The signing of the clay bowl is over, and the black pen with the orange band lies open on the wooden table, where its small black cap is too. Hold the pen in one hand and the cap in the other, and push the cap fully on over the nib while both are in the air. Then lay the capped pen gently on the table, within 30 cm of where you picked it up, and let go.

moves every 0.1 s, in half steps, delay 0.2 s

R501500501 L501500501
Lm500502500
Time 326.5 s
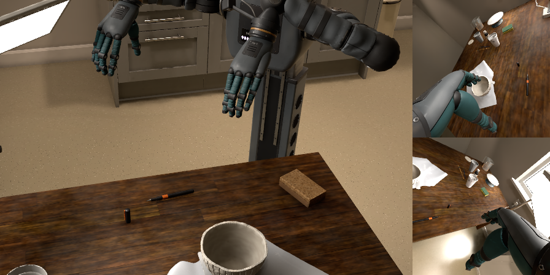C536 R454677570500600500450500413096t515488623i521606624m504606625r487607622l472604602e440660645 L523678532500600500550500587096t515512623i521394624m504394625r487393622l472396602e598650538

Li498500500m500519499r500511501l500502501
Li496500500m500544485r500542494l502524507
Li495500500m502555462r502564467l506554496
Lm502542456r503551448l507561468
Li498500500m502518468r502524456l504538454
Lr501504479l502512463
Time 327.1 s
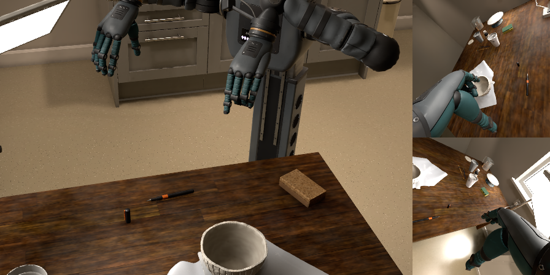C536 R454678570500600500450500413096t515488623i521606624m504606625r487607622l472604602e440660645 L523678532500600501550499587073t515512623i516395624m505452591r489457591l477450598e598650538

Lm500501494l500500483
Lm500500496r500499495l501500494
Rm500498500
Ri498500500m500481499r500489501l500498501 Lr500500498
Ri496500500m500456485r500458494l502476507 Lr500500499
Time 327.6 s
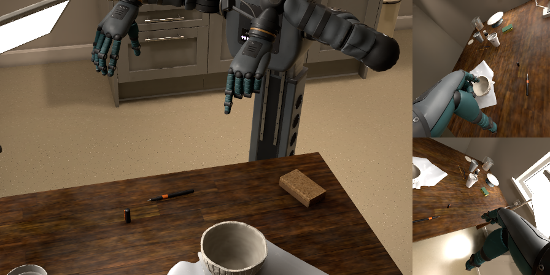C536 R454678570500600500450500413096t515488623i521606624m504606625r487607622l472604602e440660645 L523678532500600501550499587072t515512623i516395624m506456575r490460567l479461560e598650538

Ri495500500m502445462r502437467l506446496
Rm502458456r503449447l507439468
Ri498500500m502482468r502476456l505461455
Rr501496479l501489465
Rm500499494l500501483
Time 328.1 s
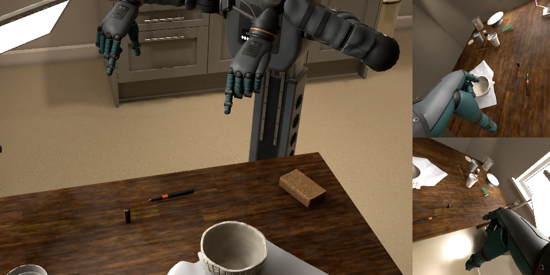C536 R454678570500600500450500413071t515488623i516604624m506544582r490540574l479538577e440660645 L523678532500600501550499587072t515512623i516395624m506456575r490460567l479461559e598650538

Rm500500496r500500498
Rr500501496l501500497 L497510503500496500500t500494501i500505501
L486530503500488500500t500489501i500511501
Rr500500498 L470554504500480500500t500489501i500511501
Rr500500499 L457576505499472501500t500489500i500512496
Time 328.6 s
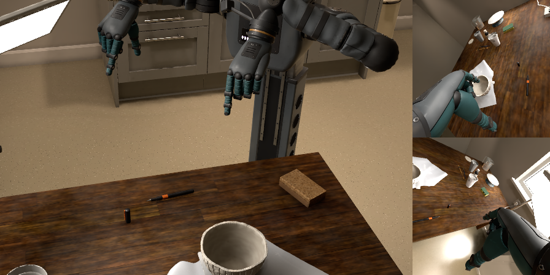C536 R454677570500600500450500413072t515488623i516605624m506544575r490540567l479539560e440660645 L522681532500600501546499589063t515507624i516400625m506456575r490460567l479461559e596651538

L449588504499468501500t500489494i500513487
R503498503 L445590506500466500500t500488486i501514483
L448588506500466500500t501489483i501511487
L448588506499466501500t501492487i501510494e415536512
L448590506499466501500t501489494i501509499
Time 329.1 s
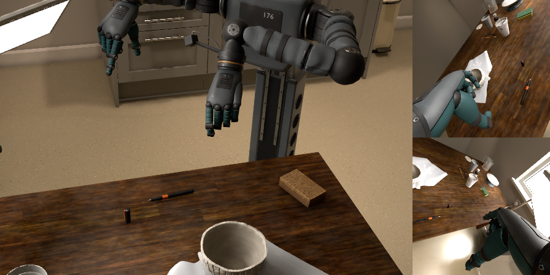C536 R454677570500600500450500413072t515488623i516605624m506544575r490540566l479539560e440660645 L507704533500600501518499598033t516487612i516422609m506456575r490460567l479461559e576660537

L449590504499466501500t500490498i500505500
L450590503499466501500t500495500i500503500
L452592505499466501500t500499500
L457590505500466503500
L465584503500470503500t500498500
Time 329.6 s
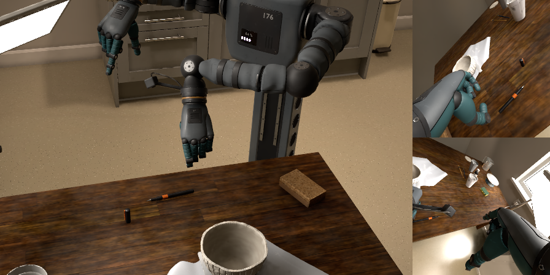C536 R454677570500600500450500413072t515488623i516605624m506544575r490540566l479539560e440660645 L492730534501600500485500599018t517477607i517431608m506456575r490460567l479461559e554674544

L476568501499476501500t500499499i500503499m500500499r500500499
L490550501499482501500t500496498i501505498m500500497r500500497l500499498
L499528501500490500500t500499500i500501500m501500500r500500499l500499500
Li500498501m500500501r500500501l500500501
L503500500
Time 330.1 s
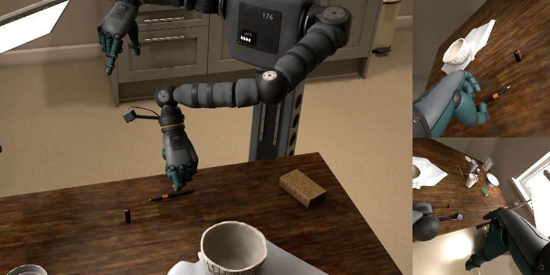C536 R454677570500600500450500413072t515488623i516605624m506544575r490540566l479539560e440660644 L486747534500600500465500594014t517474605i518434607m506456573r490460565l479461558e544684554

Lr500500501
hold
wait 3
L504498502
L506496503
hold
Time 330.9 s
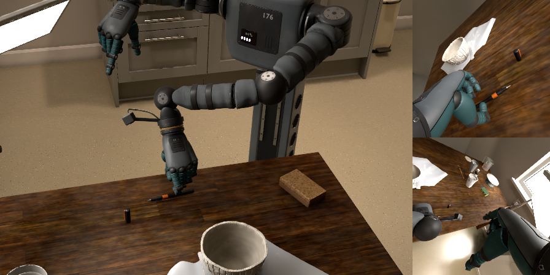C536 R454677570500600500450500413072t515488623i516605624m506544575r490540566l479539560e440660644 L486747534500600500465500594016t517475606i517431608m506456574r490460566l479461560e544684554

hold
L503502500
L504512502
L507524502
L507530502
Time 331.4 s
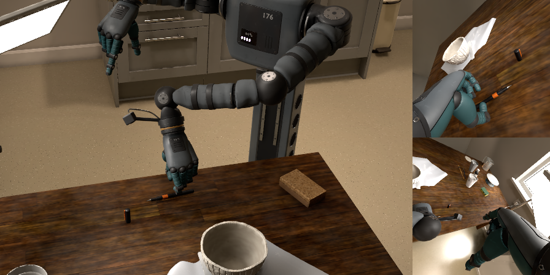C536 R454677570500600500450500413072t515488623i516605624m506544575r490540566l479539560e440660645 L487748534500600500465500594016t517475606i517431608m506456574r490460566l479461560e544685554

L507530502500500503500e504528510
L506526500e503530511
L506522500e500522511
L504516502
L501510501
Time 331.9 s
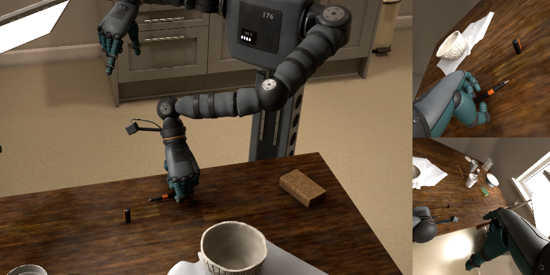C536 R454677570500600500450500413072t515488623i516605624m506544575r490540566l479539560e440660645 L488755534499600500465500594016t517475606i517431608m506456574r490460566l479461560e545691556

hold
Lt501500500
R501500499 Li499500501
hold
L503504503t501498501i500502501
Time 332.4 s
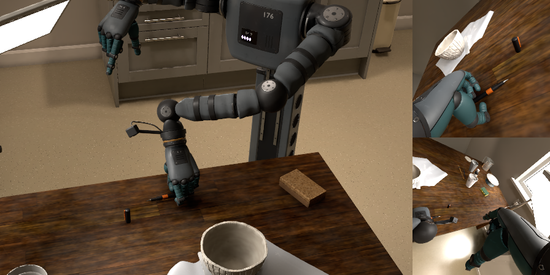C536 R454677570500600500450500413072t515488623i516605624m506544575r490540566l479539560e440660645 L488756534499600499465500594015t517474606i517432607m506456574r490460566l479461560e545691557

Lt501495501i500504501
hold
Li501505500
L504506502t500498500i500505500
Lt500498500
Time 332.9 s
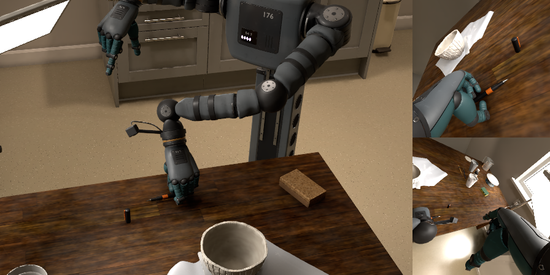C536 R454677570500600500450500413072t515488623i516605624m506544575r490540566l479539560e440660645 L487756534499600500465500594010t517471606i518436607m506456574r490460566l479461560e545691557

L506504500501498499500t500498500i500504501
L504506502t500497500i500504501
Lt500497500i500504501
Lt500497500i500504501
Lt500497500i500504500
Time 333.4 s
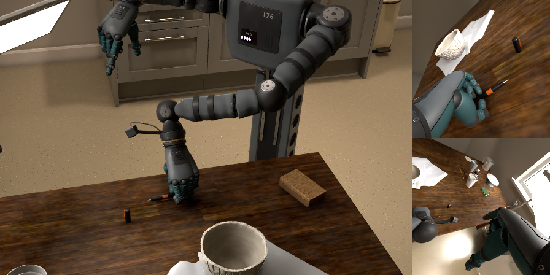C536 R454677569500600500450500413072t515488623i516605624m506544575r490540566l479539560e440660644 L488756534500600500464500593004t517467606i518441607m506456574r490460566l479461560e544691557

L503506506t500497500i500504500
Lt501501500i500500501
Lt501496497i501505497m500500499r500500498l500500499
Lt502490494i502510494m500500497r500500497l501500497
Lt502485492i503514492
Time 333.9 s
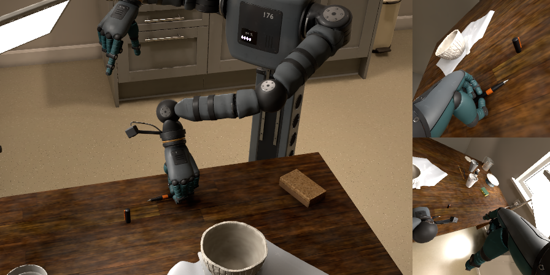C536 R454677570500600500450500413072t515488623i516605624m506544575r490540566l479539560e440660645 L488756534500600500464500593001t517466606i519443607m506456574r490460566l479461560e544691557

Lm500500497r500500497l501499497
Lm500500497r500500497l501500497
Lm500500497r500500497
Lm500500497r500500497l500500498
Lm500500497r500500497l500500498
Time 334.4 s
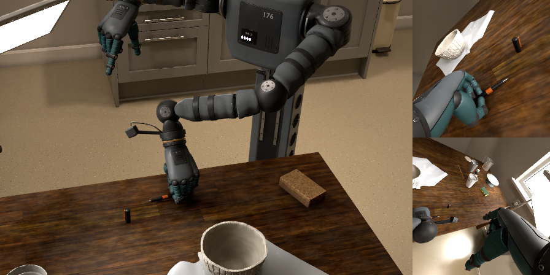C536 R454677570500600500450500413072t515488623i516605624m506544575r490540566l479539560e440660645 L488756534500600500464500593000t518463604i519444606m506456569r490460561l479461555e544691557

Ll501501500
hold
Lm500500499
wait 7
Rt500505501i500495501 L504488502
R504502499t500511501i500489501 L507472499501502501500
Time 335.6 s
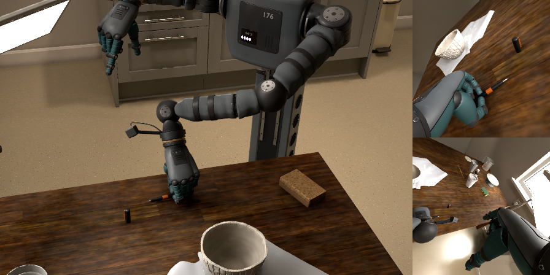C536 R454677570500600500450500413072t515488623i516605624m506544575r490540566l479539560e440660645 L488756534500600500464500593000t518463604i519444606m506456565r491460559l480462554e544691557

R506514486501496507500t500512501i500489501 L516454488504504507500
R511530471503492514500t500511500i499488496 L526448481508510514500
R515550449505488520500t500510494i499487487 L532456472509514521500
R518564433508486526500t500512487i501486483 L532466470514518526500
R517572425508484528500t500511483i501489487 L533472468515520527500
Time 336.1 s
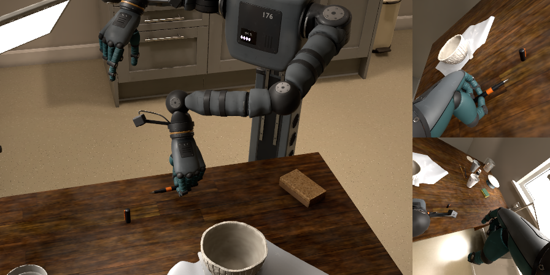C536 R455684563491600502455498411045t515504624i515586621m506544575r490540566l479539560e440662639 L491746530490599505472492596000t518463605i519444607m506456565r491460559l480462554e556688547

R514572425506484530500t501509487i502490494 L535476470513520529500e590490467
R514572425506484530500t501511494i501491499 L535480470513518529500
R516572427506482530500t500503500i500498499l500500499 L533480468513518529500
R517572425506482530500t500507498i501493498m500500497r500500498l500500498 L535484467513520529500
R514572425505484531500t500502499i500498500m500499500r500500499l500500499 L535486467513520529500
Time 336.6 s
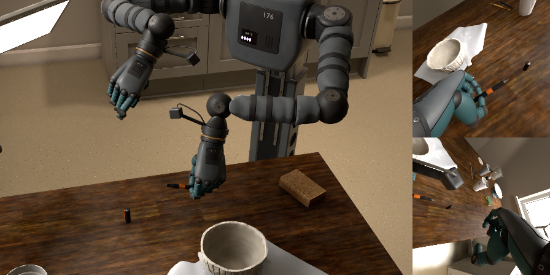C536 R458704542464593507471495405022t516520607i517570608m506544575r490540566l479539560e447668619 L499739522466592522494475597000t518463605i519444607m506456565r491460559l480462554e582686539

R514574425506484530500t501503499 L535484467515520527500
R514576428505482528500t501502500m500500501r500500501l500500501 L533484468514518526500
R514578431505482528500t501503499i501496499r500501500e559518438 L532480467509516524500
R511580434506484530500t501508497i502491496m500500497r500500497l500500498e571506435 L533478468508514520500
R507576441505484528500t500501500i500501500m500500501r500500501l501500500 L527478474505508511500
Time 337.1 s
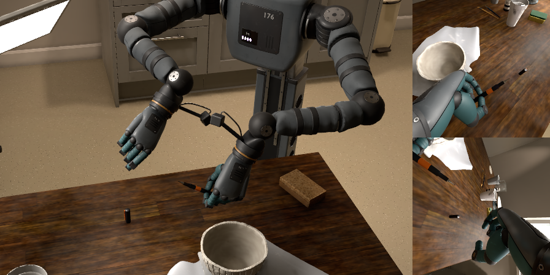C536 R461725521439579505488497401015t517525606i517568607m506543574r490540566l479539559e460675601 L508734513450577540519465592000t518463605i519444607m506456565r491460559l480462554e601686540

R505572453504486524500t500499501m500500501r500500501l500500501 L519482482501502504500
R503558475502490517500r500500502e556528472 L509488492
R502538490501492510500e536516482 L503496500500500500500
R499518499500496506500
L498500504
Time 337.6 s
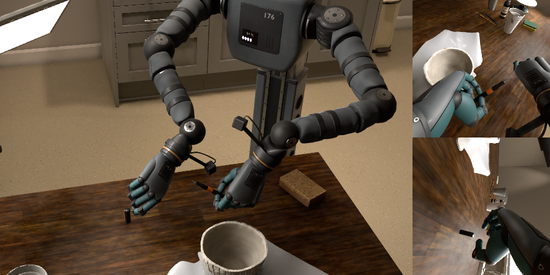C536 R462741510424565500499500400015t517526606i517568607m506543574r490540566l478539560e476680591 L512730508447573543524464590000t518463605i519444607m506456565r491460559l480462554e604685540

hold
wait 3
L497500506
R498496504
hold
hold
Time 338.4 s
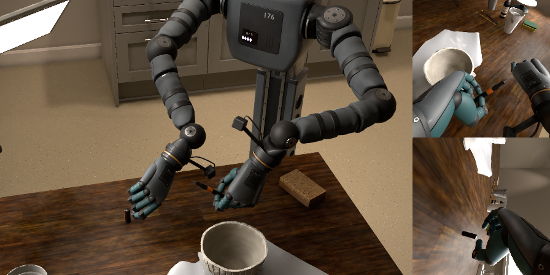C536 R462742510423564500500500400015t517526606i517569607m506543574r490540566l478539560e476681591 L512730508447573543524464590000t518463605i519444607m506456565r491460559l480462554e604685540

R500500506
hold
R496504504t500501500i500499500
R491510503t500505499i501495499m500500498r500500498l501500498
R487514504t500501500i500499500m500501500r500500499l501500500
R486518505t500506498i500495498m500500498r500500498l500500498
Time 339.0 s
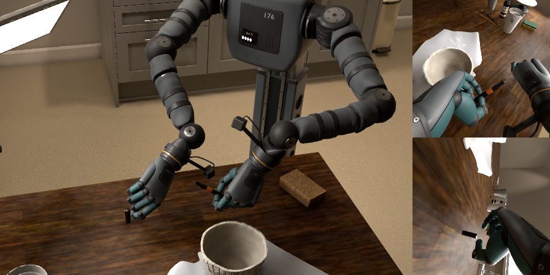C536 R461743510423564500500500400013t517527606i517567607m506543574r490540566l478539560e476681591 L512731508447573543524464590000t518463605i519444607m506456565r491460559l480462554e604685540

R484520504t500499501i500500501m500500501r500500501l500500501
R486518505t500501500i500497500l500499500
R490512504t500497501i500501501l500500501
R493508504i500501500
R496504504
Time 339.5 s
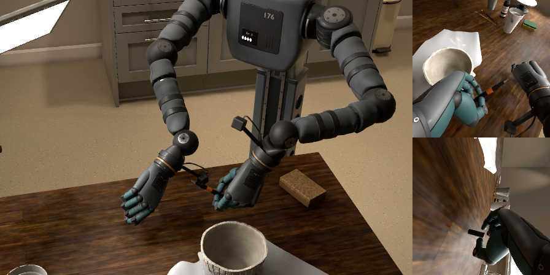C536 R458748510423564500500500400009t517529606i518564607m506543574r490540566l479539559e477684592 L512731508447573543524464590000t518463605i519444607m506456565r491460559l480462554e604685540

hold
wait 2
Rt500505500i500495500
hold
hold
Rt500502500i501495500
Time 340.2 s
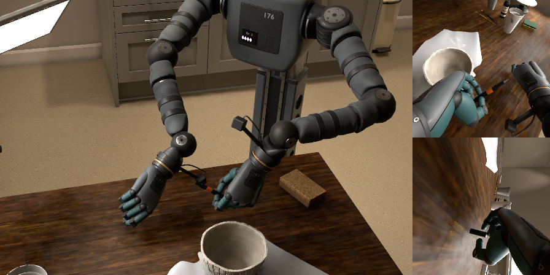C536 R457749510423564500500500400009t517530606i518564608m506543574r490540566l478539560e477685592 L512731508447573543524464590000t518463605i519444607m506456565r491460559l480462554e604685540

Ri501495500
Rt500502500i500495500
Rt500503500i500495500
Rt500500499i500499499
Rt501503498i501496497m500500498r500500498l501500499
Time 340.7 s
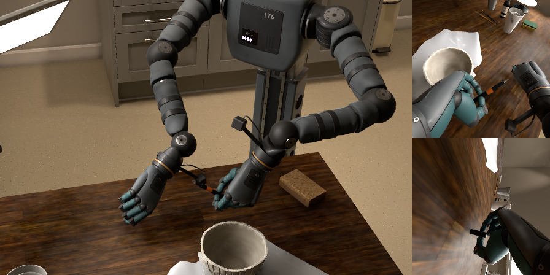C536 R457749510423564500500500400002t517533607i518558608m506543574r490540566l478539560e477685592 L512731508447573543524464590000t518463605i519444607m506456565r491460559l480462554e604685540

Rt501506496i501494495m500500497r500500497l501500497
Rt501507497m500500497
Rt500507497i501493497m500500497r500500497l501500497
Rm500500497r500500497l501500498
Rt501507497m500500497l500500498
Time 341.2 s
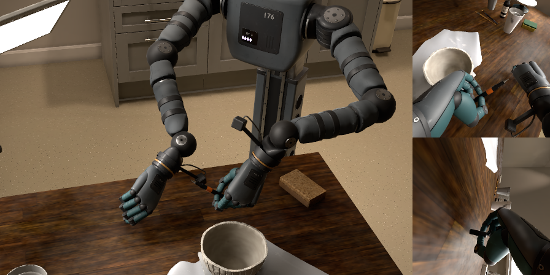C536 R457749510423564500500500400000t518534605i519556607m506543571r490540563l479539557e477685592 L512731508447573543524464590000t518463605i519444607m506456565r491460559l480462554e604685540

Rm500500497r500500497l500500498
R501490504t502511495i502489494m500500497l500500498
R503476503t502515492i503486491m500500497r500501497l500501498
R506458503500498494500m500500497l500501498
R510444502499498487500t502516492i503485492m500501498
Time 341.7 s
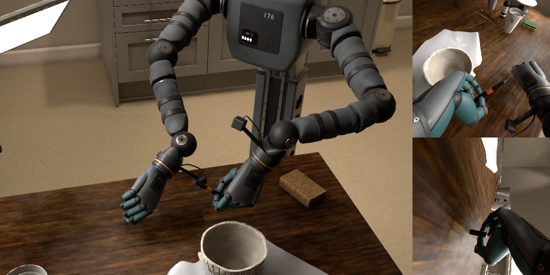C536 R457748510423564500500500400000t518535606i519556607m506544566r491540559l479539554e476683592 L512731508447573543524464590000t518463605i519444607m506456565r491460559l480462554e604685540

R513440502496498482500m500501498r499501499l500501499 L498498504
R516446502496496473500l500501499
R516452502497496467500
R517454500495496466500t502516491i503485490r500501499l500501499
R518458499494496464500
